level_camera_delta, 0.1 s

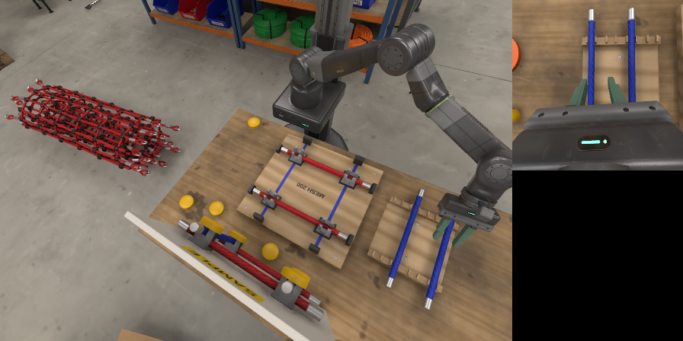R 437 739 186, -25 84 -47, -89 -1 46, 38. Base. Camera 817, -10 85 51, 99 12 0

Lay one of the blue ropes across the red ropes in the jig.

R511509489499507500500 B500500500
